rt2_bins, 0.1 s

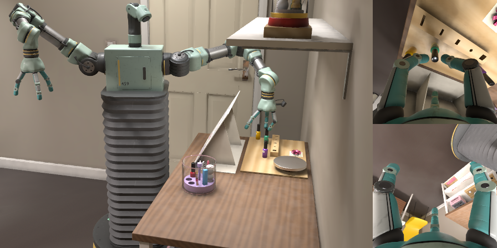R 354 -381 329, 0 0 -100, 0 100 0, 142, tips 0 -82 147, 71 41 147, -71 41 147. L 108 647 97, 0 0 -100, 71 70 0, 82, tips 0 23 146, 19 -11 147, -89 -51 135. Base. Camera 1986 242 730, -95 1 -31, 0 100 1

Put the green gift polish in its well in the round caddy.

0 128 128 128 128 128 128 0 128 128 128 128 128 128 128 128 128 128 128 128 128 128 128 107 128 128 128 128 128 128 128 128 128 128 128 128
